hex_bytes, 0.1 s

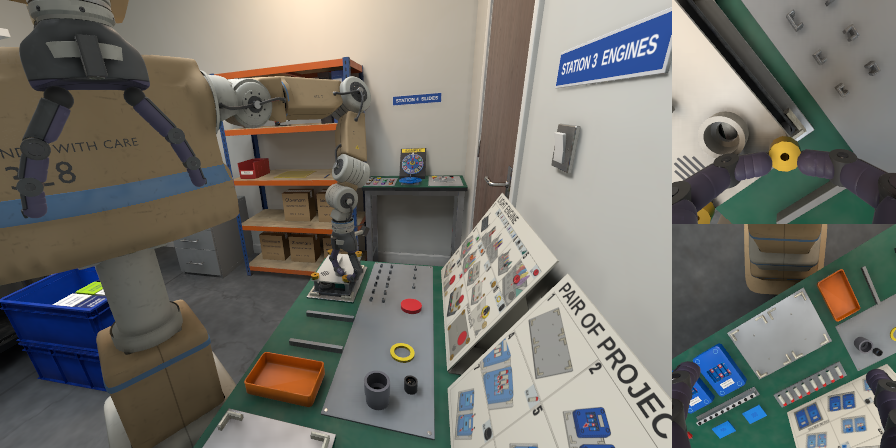R -228 59 319, 0 100 0, 75 0 66, 126, tips 0 -74 146, 0 74 147. L -2 441 758, -1 100 0, 62 1 -79, 17, tips 0 17 130, 0 -16 131. Base. Camera 1287, -2 34 94, 100 7 0

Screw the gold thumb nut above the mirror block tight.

8008008008008008000008008008008008008008008008008027F9817FC5800800800800800800800800800
